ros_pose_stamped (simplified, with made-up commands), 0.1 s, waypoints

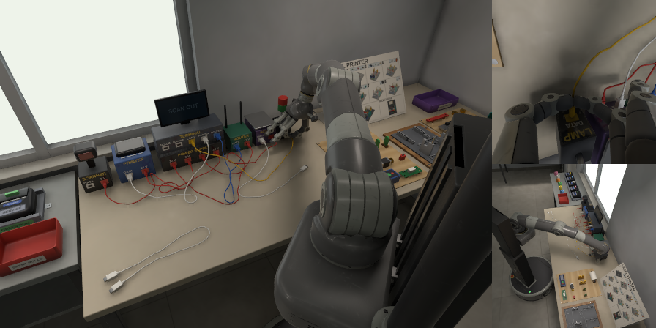R 399 -643 37, 21 23 -95, 60 74 31, 0, tips 0 -13 158, 30 106 171, 0 8 161, -30 102 174. Base. Camera 54 460 816, 35 -69 -63, -90 -44 -2
pose: {position: {x: 0.3989, y: -0.6433, z: 0.0373}, orientation: {x: 0.333, y: 0.930, z: 0.144, w: 0.059}}
gripper: {position: 0.0000}
thumb: {thumb_x: 0.0000, thumb_y: -0.0134, thumb_z: 0.1584}
index: {index_x: 0.0303, index_y: 0.1064, index_z: 0.1714}
middle: {middle_x: 0.0000, middle_y: 0.0077, middle_z: 0.1607}
ring: {ring_x: -0.0303, ring_y: 0.1019, ring_z: 0.1736}
base: {forward: 0.0000, left: 0.0000, turn_left: 0.000}

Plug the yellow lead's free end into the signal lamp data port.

pose: {position: {x: 0.4049, y: -0.6476, z: 0.0388}, orientation: {x: 0.332, y: 0.931, z: 0.144, w: 0.053}}
gripper: {position: 0.0003}
thumb: {thumb_x: 0.0000, thumb_y: -0.0079, thumb_z: 0.1547}
index: {index_x: 0.0303, index_y: 0.1084, index_z: 0.1703}
middle: {middle_x: 0.0000, middle_y: -0.0011, middle_z: 0.1555}
ring: {ring_x: -0.0303, ring_y: 0.1015, ring_z: 0.1738}
base: {forward: 0.0002, left: 0.0000, turn_left: 0.000}
